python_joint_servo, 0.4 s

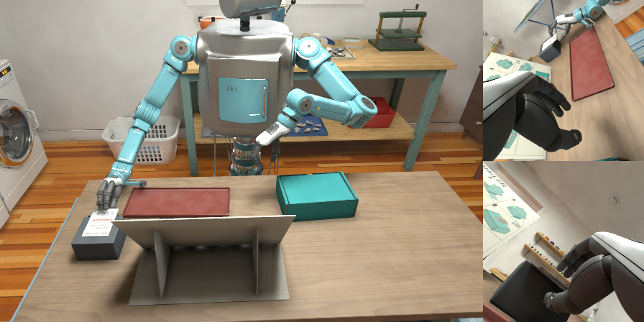R joints 29 32 -24 57 23 34 16, 658 -365 856, 90 14 -41, 40 6 91, 38, tips 16 19 124, 21 72 125, 4 72 126. L joints 57 43 -49 120 64 -75 3, 457 119 946, 3 1 -100, -54 84 -1, 34, tips 15 -22 124, 22 -71 125, 4 -71 125. Torso joints 289. Base. Camera 1395 156 1592, -82 -10 -57, -13 99 0
right.servo_j([0.504, 0.565, -0.413, 0.990, 0.396, 0.586, 0.285])
right.gripper.move(0.038)
right.move_thumb(0.016, 0.019, 0.124)
right.move_index(0.021, 0.072, 0.125)
right.move_middle(0.004, 0.072, 0.126)
left.servo_j([0.993, 0.753, -0.855, 2.092, 1.119, -1.304, 0.061])
left.gripper.move(0.034)
left.move_thumb(0.015, -0.022, 0.124)
left.move_index(0.022, -0.071, 0.125)
left.move_middle(0.004, -0.071, 0.125)
torso.move(0.289)
base.move(0.000, 0.000, 0.000)

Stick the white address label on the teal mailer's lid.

right.servo_j([0.509, 0.562, -0.415, 0.984, 0.394, 0.584, 0.285])
right.gripper.move(0.025)
right.move_thumb(0.015, 0.025, 0.124)
right.move_index(0.021, 0.065, 0.125)
right.move_middle(0.004, 0.062, 0.126)
left.move_index(0.022, -0.072, 0.125)
